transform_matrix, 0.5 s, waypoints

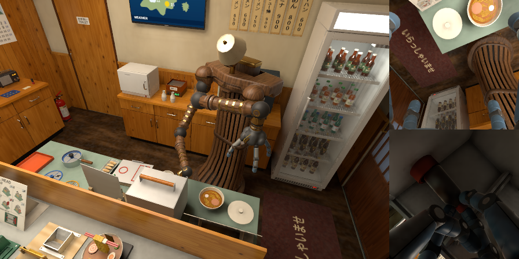R 863 72 93, 89 -31 -34, 30 -17 94, 0, tips 0 34 121, 17 9 183, 0 32 180, -17 8 183. L 483 521 543, 0 0 -100, 77 -64 0, 195, tips 0 110 179, 110 0 179, 0 -110 179, -110 0 179. Base. Camera 1279 912 1319, -56 -58 -60, -74 68 3
right matrix: 0.347 0.304 0.887 0.863 0.936 -0.167 -0.309 0.072 0.054 0.938 -0.343 0.093; gripper: 0.000; thumb: 0.000 0.034 0.121; index: 0.017 0.009 0.183; middle: 0.000 0.032 0.180; ring: -0.017 0.008 0.183
left matrix: 0.640 0.768 -0.005 0.483 0.768 -0.640 -0.004 0.521 -0.006 -0.001 -1.000 0.543; gripper: 0.195; thumb: 0.000 0.110 0.179; index: 0.110 0.000 0.179; middle: 0.000 -0.110 0.179; ring: -0.110 0.000 0.179
base: 0.000 0.000 0.000

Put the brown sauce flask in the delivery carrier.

right matrix: 0.349 0.328 0.878 0.865 0.936 -0.170 -0.308 0.070 0.049 0.929 -0.366 0.082; index: 0.008 0.002 0.179; middle: 0.002 0.019 0.177; ring: -0.007 0.002 0.179
left matrix: 0.640 0.768 -0.006 0.485 0.768 -0.640 -0.003 0.521 -0.007 -0.003 -1.000 0.542
